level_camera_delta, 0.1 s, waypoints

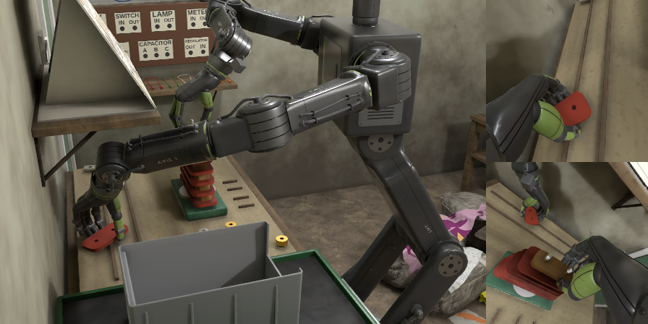R -124 433 1215, -3 100 1, -96 -3 -27, 26, tips 15 28 123, 22 69 125, 4 70 125, -13 63 122, -28 75 109. L -300 600 1016, 12 99 4, 79 -7 -61, 55, tips 16 -12 125, 21 -81 126, 4 -83 125, -13 -80 122, -28 -82 109. Base. Camera 630, 0 40 92, 100 1 0

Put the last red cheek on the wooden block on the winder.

R500506500500500500486t505539482i498474490m500486495r500500500l500500500 L500501500499499500481t504451483i499527494m500514497r501507499l500502500
